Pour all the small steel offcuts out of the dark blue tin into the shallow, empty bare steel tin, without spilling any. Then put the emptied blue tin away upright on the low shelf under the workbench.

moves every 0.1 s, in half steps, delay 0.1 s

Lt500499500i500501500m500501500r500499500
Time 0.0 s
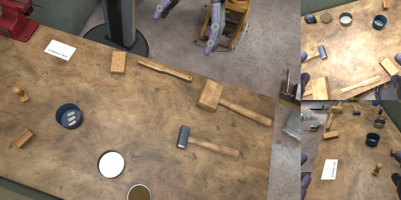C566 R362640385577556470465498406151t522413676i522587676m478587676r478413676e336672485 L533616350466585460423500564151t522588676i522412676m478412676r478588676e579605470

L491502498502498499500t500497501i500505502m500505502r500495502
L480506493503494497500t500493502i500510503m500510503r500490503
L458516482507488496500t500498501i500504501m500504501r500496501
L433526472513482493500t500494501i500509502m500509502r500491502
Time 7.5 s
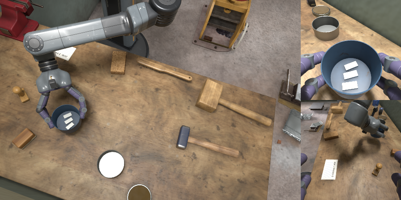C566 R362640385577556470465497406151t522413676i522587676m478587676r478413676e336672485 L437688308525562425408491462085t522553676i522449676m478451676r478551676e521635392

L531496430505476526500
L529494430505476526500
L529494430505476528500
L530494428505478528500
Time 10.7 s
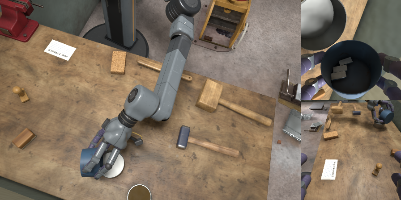C566 R362640385577556470465498406151t522413676i522587676m478587676r478413676e336672485 L467685269443557440507431428085t522553676i522448676m478451676r478551676e542650408

L511500501499500521500
L511500501499500521500
L511500501498500523500
L511500501498500523500
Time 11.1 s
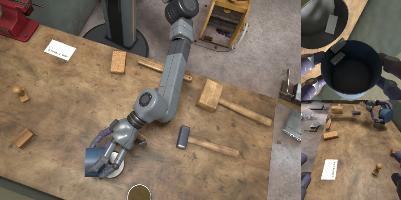C566 R362640385577556470465498406151t522413676i522587676m478587676r478413676e336672485 L469684270433545440520433428085t522553676i522448676m478451676r478551676e542656411

L511502501497500521500
L511502501497500521500
L511500501500500523500
L510500499500500523500
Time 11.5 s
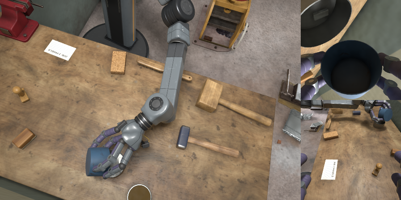C566 R362640385577556470465498406151t522413676i522587676m478587676r478413676e336672485 L471684270427532440531436429085t522553676i522448676m478451676r478551676e539663414

L511502501497500521500
L509502502499500519500
L506500500500500515500
L504500499498500509500
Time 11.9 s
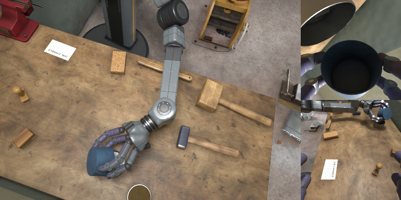C566 R362640385577556470465498406151t522413676i522587676m478587676r478413676e336672485 L474684270422519440540442429085t522553676i522448676m478451676r478551676e535669416

hold
hold
hold
L501498502
R500498500 L501496502
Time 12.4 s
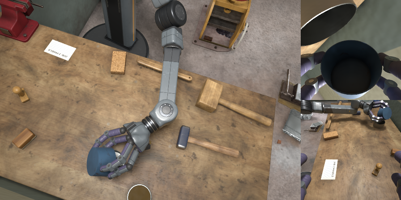C566 R362640385577556470465498406151t522413676i522587676m478587676r478413676e336672485 L474684270422516440543443430085t522553676i522448676m478451676r478551676e534670416

R499492496501500502500e491488496 L501490504500500494500
R499484490503498505500e480472493 L502482508501500487500
R497472482506496509500e468446482 L508470516500500477500
R497460472507496513500e464426472 L517462526498504469500
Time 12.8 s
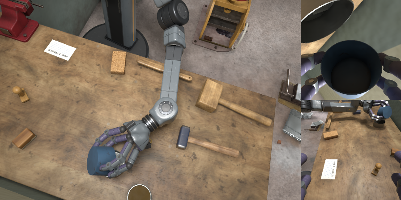C566 R362639384576558471466498406151t522413676i522587676m478587676r478413676e334669484 L474682271423520440540441430085t522553676i522448676m478451676r478551676e537668416

R496454468508496516500e468416467 L535470545496510468500
R498502501500500500500 L492508494500498508500
R498498501
L479516483
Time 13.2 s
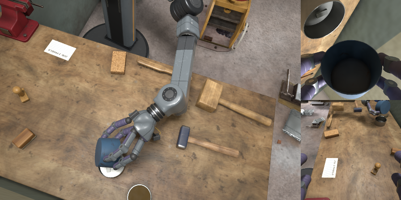C566 R362636383575561474467499405151t522413676i522587676m478587676r478413676e331664481 L478677274425528440532436430085t522553676i522448676m478451676r478551676e545662418

hold
L499498504
R501496504 L501492504500500500500
R501498489499500496500e496494501 L501488504500500494500
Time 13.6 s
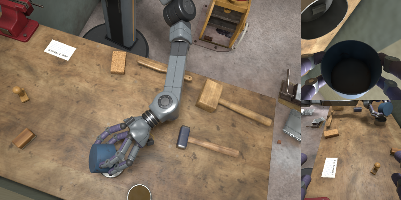C566 R361636382575561474467499405151t522413676i522587676m478587676r478413676e331664481 L475679272425525440535438430085t522553676i522448676m478451676r478551676e542664417

R503500474498500494500e492488500 L503480510500500485500
R502498462496500493500e488478495 L508466521500502475500
R499494457494500491500e488474493 L514462536496508470500
R495494456491502490500e489474490 L526476551493514473500
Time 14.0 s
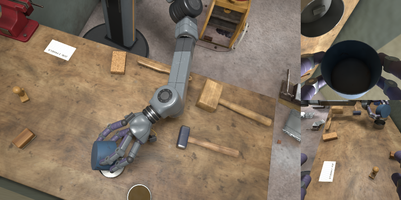C566 R363636378577558474468499405151t522413676i522587676m478587676r478413676e330662481 L477677274427531440530436430085t522553676i522448676m478451676r478551676e548658418

R493504504499500498500 L485502491502498508500
R490506503 L467508467
R487506499 L471506485
R488504503 L494496500498498499500
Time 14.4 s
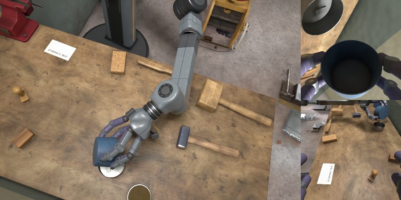C566 R364635375578557473468499405151t522413676i522587676m478587676r478413676e330661480 L477674276427535441526434429085t522553676i522448676m478451676r478551676e549656418

R491502505500500500500 L495494503
R490502503
R490500503499500498500e513508493
Re520512489
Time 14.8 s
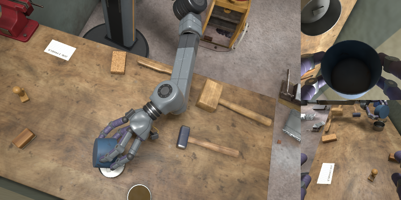C566 R364636375578557473468499405151t522413676i522587676m478587676r478413676e330661480 L478674275428535440526433430085t522553676i522448676m478451676r478551676e550656418

R496502501e518510489
hold
hold
hold
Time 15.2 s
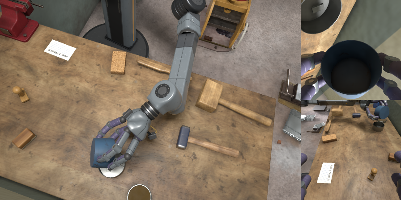C566 R363636376579556473468499405151t522413676i522587676m478587676r478413676e333663478 L476674275428535440526433430085t522553676i522448676m478451676r478551676e549656418

hold
E496504
L500500500 E478522
E454547
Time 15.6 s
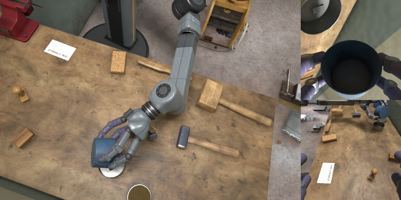C566 R363636376578556473468499405151t522413676i522587676m478587676r478413676e333663478 L477674275428535440526433430085t522553676i522448676m478451676r478551676e550656418

E437564
E442560
E463538
hold
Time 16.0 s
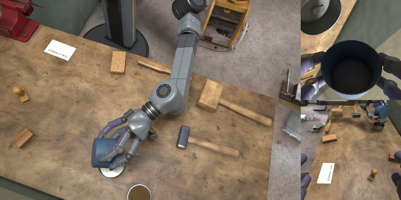C566 R363636376578556473468499405151t522413676i522587676m478587676r478413676e333663478 L477674275428535440526433430085t522553676i522448676m478451676r478551676e549656418

hold
hold
hold
hold
hold
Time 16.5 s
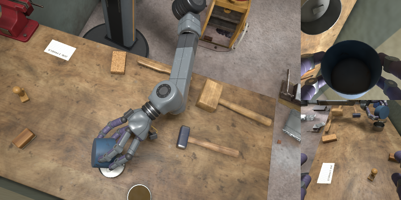C566 R363636376578556473468499405151t522413676i522587676m478587676r478413676e333663478 L477674275428535440526433430085t522553676i522448676m478451676r478551676e549656418

L500490504501500495500
L503480510501500486500
L510470520498502478500
L514466531497506472500
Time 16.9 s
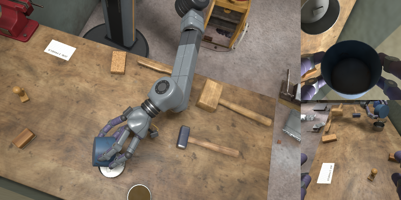C566 R363636375578556473468499405151t522413676i522587676m478587676r478413676e333663478 L477671277431540440521431430085t522553676i522448676m478451676r478551676e552652418

L520478533497508476500
L521496531497508488500e530460519
L522504529496510493500e528468523
L523502526496510493500
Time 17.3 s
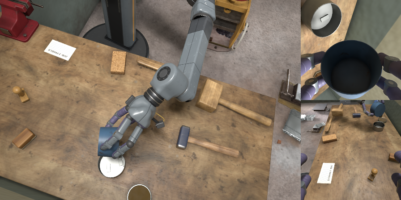C566 R363636376578556473468499405151t522413676i522587676m478587676r478413676e333663478 L481668283435548442508428431085t522553676i522448676m478451676r478551676e560640422

L522500529496510493500
L520500530496510493500e516496523
L521504531496510493500e512516523
L524508532495510496500e509530527
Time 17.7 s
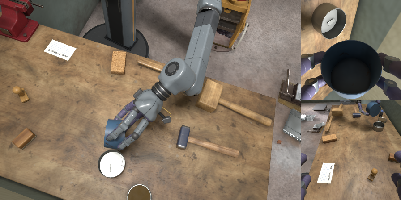C566 R363636376578556473468499405151t522413676i522587676m478587676r478413676e333663478 L487669290433550445497425434085t522553676i522448676m478451676r478551676e564636426

L525508529495510496500e507534526
L526506531495510496500e503540524
L529506536494512494500e501544529
L545512555491520489500e504546542
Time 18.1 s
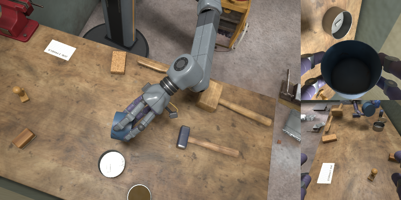C566 R363636376578556473468499405151t522413676i522587676m478587676r478413676e333663478 L492670297431550449490422438085t522553676i522448676m478451676r478551676e566643433

L559516574489526486500
L567518583489526486500
L567516583488526484500
L562514584487526482500
